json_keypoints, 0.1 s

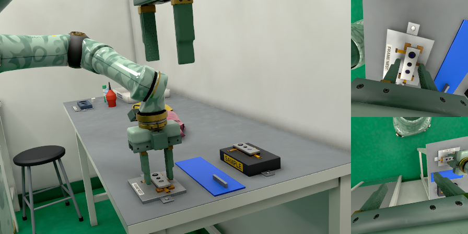R 408 -113 313, 0 0 -100, 0 100 0, 110. L 460 132 26, 0 1 -100, 100 -6 0, 42. Camera 203 -592 344, 39 89 -23, 90 -42 -10
{"right": {"points": [407.7, -113.2, 433.5, 407.6, -178.3, 313.5, 407.6, -48.3, 313.5]}, "left": {"points": [460.6, 130.4, 146.5, 491.5, 129.8, 26.4, 429.2, 133.3, 26.6]}}

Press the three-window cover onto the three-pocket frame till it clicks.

{"right": {"points": [407.7, -113.4, 433.4, 407.7, -178.4, 313.4, 407.7, -48.4, 313.4]}, "left": {"points": [460.1, 130.8, 155.1, 491.0, 130.1, 35.0, 428.6, 133.7, 35.1]}}
